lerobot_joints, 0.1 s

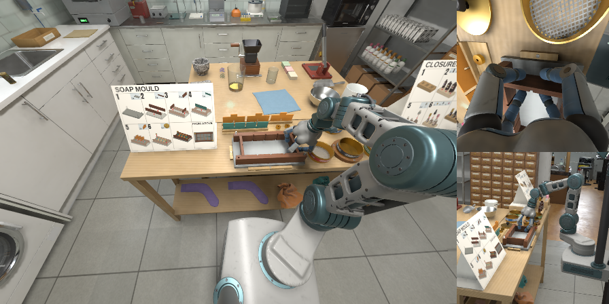R joints 36 -34 -11 131 -10 45 -142, 508 -63 55, 25 11 -96, -82 55 -15, 44, tips 0 -32 157, 32 0 157, 0 32 157, -32 0 157. Torso joints 522. Base. Camera 13 174 605, 59 9 -80, 15 -99 0
{"j1.pos": 35.7, "j2.pos": -33.6, "j3.pos": -11.5, "j4.pos": 131.4, "j5.pos": -10.0, "j6.pos": 45.4, "j7.pos": -141.5, "grip.pos": 28, "thumb_x.pos": 0.0, "thumb_y.pos": -31.5, "thumb_z.pos": 156.9, "index_x.pos": 31.9, "index_y.pos": 0.0, "index_z.pos": 157.2, "middle_x.pos": 0.0, "middle_y.pos": 31.9, "middle_z.pos": 157.3, "ring_x.pos": -32.1, "ring_y.pos": 0.0, "ring_z.pos": 157.0, "t1.pos": 521.6, "forward.pos": 0.0, "left.pos": 0.0, "turn_left.pos": 0.0}

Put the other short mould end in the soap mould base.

{"j1.pos": 35.6, "j2.pos": -33.5, "j3.pos": -11.9, "j4.pos": 130.3, "j5.pos": -10.3, "j6.pos": 46.9, "j7.pos": -141.2, "grip.pos": 28, "thumb_x.pos": 0.0, "thumb_y.pos": -31.4, "thumb_z.pos": 156.9, "index_x.pos": 32.0, "index_y.pos": 0.0, "index_z.pos": 156.8, "middle_x.pos": 0.0, "middle_y.pos": 31.6, "middle_z.pos": 157.4, "ring_x.pos": -31.9, "ring_y.pos": 0.0, "ring_z.pos": 157.1, "t1.pos": 521.7, "forward.pos": 0.0, "left.pos": 0.0, "turn_left.pos": 0.0}
